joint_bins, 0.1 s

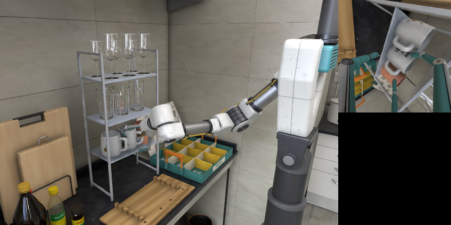R joints 40 -1 -74 83 -15 -95 85, 651 90 276, 76 -24 -60, 58 -17 80, 109, tips 0 -61 200, 52 30 200, -53 30 200. Torso joints 547. Base. Camera -143 823 746, 60 -74 -31, -77 -63 1

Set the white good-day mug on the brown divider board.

129 129 128 125 128 132 129 158 128 128 128 128 128 128 128 128 128 128 128 128 128
